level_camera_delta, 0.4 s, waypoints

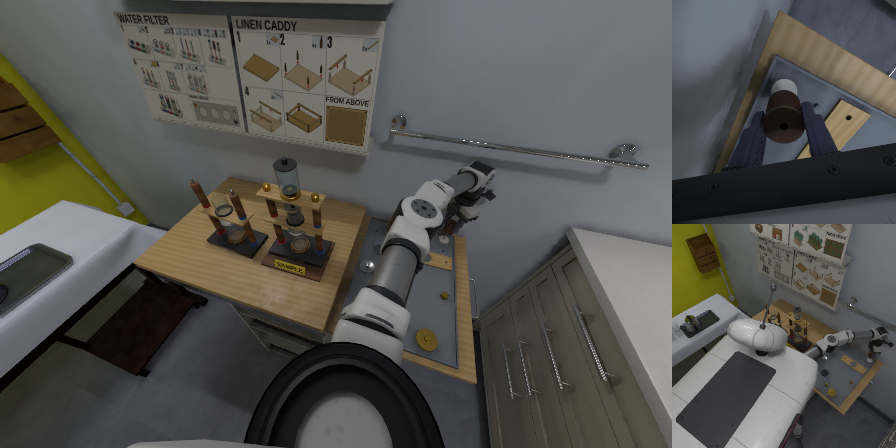R 426 608 560, 1 100 0, 36 0 -93, 37. Base. Head 4 47. Camera 672, 0 73 68, 100 0 0

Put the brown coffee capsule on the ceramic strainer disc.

R500535500500500500496 B500500500 E500500
